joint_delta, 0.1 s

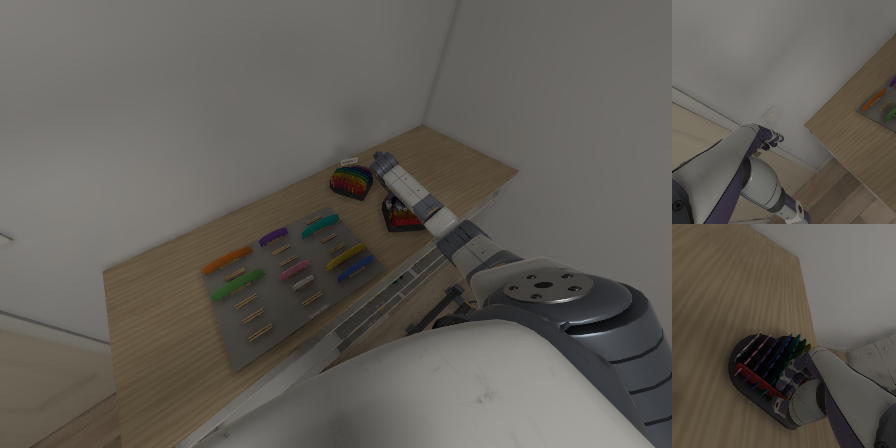R joints 35 37 -22 68 14 -101 106, 561 -498 65, 7 12 -99, -27 -95 -14, 7, tips 15 34 124, 20 56 122, 3 55 123, -10 41 67, -21 38 63. L joints -51 79 97 111 93 -99 10, 357 513 489, 0 0 -100, -100 0 0, 96, tips 15 12 123, 21 -106 124, 4 -106 125, -13 -107 122, -28 -104 102. Torso joints 831. Base. Head -26 50. Camera 119 -34 688, 57 -28 -77, -44 -90 0

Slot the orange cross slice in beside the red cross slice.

R500500500500500500500505t500502500i501508502m500506501r499499500l500500500 B500500500 E500500
